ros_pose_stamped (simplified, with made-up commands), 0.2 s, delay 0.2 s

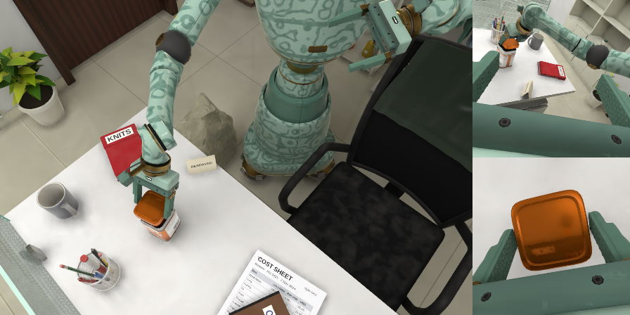R 640 -488 148, 41 -22 -89, -49 -87 -1, 81. L 407 -28 441, 21 -96 -18, -95 -24 18, 110. Camera 986 -267 977, -50 0 -87, 3 100 -2
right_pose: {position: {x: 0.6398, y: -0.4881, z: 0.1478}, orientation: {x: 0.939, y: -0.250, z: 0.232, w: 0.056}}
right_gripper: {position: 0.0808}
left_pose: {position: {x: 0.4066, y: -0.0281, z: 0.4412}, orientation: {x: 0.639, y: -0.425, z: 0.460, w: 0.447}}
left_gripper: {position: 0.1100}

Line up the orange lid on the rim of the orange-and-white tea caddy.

right_pose: {position: {x: 0.6438, y: -0.4899, z: 0.1356}, orientation: {x: 0.944, y: -0.259, z: 0.205, w: 0.018}}
right_gripper: {position: 0.0708}
left_pose: {position: {x: 0.4067, y: -0.0279, z: 0.4411}, orientation: {x: 0.639, y: -0.425, z: 0.460, w: 0.447}}
